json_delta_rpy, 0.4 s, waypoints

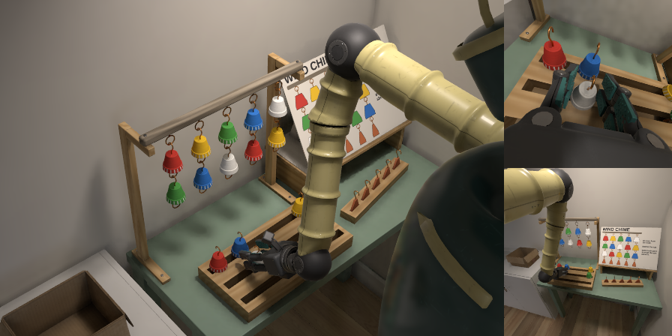R 669 13 79, 81 12 -58, 14 -99 0, 44. Camera -308 685 1403, 63 -42 -66, -55 -83 1

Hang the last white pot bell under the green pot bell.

{"arm": {"position": {"x": 1.1, "y": 1.1, "z": 9.7}, "grip": 0.32}}
